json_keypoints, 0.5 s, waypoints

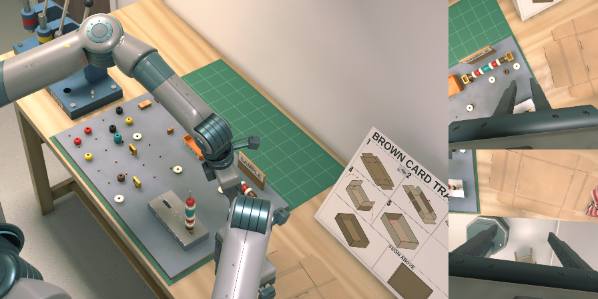R 463 -440 272, 0 0 -100, 0 -100 0, 128. L 656 -140 134, 24 -6 -97, -24 -97 0, 34. Base. Camera -8 -986 1480, 40 54 -74, 84 -54 5
{"right": {"points": [463.3, -439.9, 392.3, 463.1, -365.9, 272.3, 463.1, -513.9, 272.3]}, "left": {"points": [626.7, -133.2, 250.3, 649.3, -166.6, 134.1, 662.2, -114.4, 134.1]}, "base": [0.0, 0.0, 0.000]}

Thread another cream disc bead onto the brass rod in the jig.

{"right": {"points": [463.4, -440.1, 392.2, 463.2, -366.0, 272.2, 463.2, -514.0, 272.1]}, "left": {"points": [688.6, -136.6, 184.3, 722.2, -160.7, 68.4, 717.7, -107.1, 68.5]}, "base": [0.1, 0.0, 0.000]}
